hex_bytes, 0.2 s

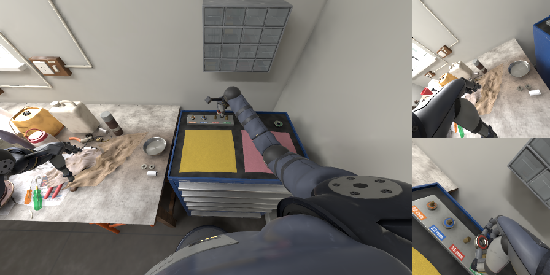R 80 558 617, 0 100 0, -17 0 99, 18, tips 17 24 106, 17 68 108, 6 45 64, -10 42 57, -21 41 52. L -470 451 236, 0 100 0, 34 0 -94, 96, tips 15 12 123, 21 -106 124, 4 -106 125, -13 -107 122, -28 -104 102. Base. Head -20 52. Camera 1577, 0 79 62, 100 0 0

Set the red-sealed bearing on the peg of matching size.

8808177F58008137D7F9C800800800800800800800800800800800800800800800800800800800800800000800800800800800800800800800800800800800800800800800800800800
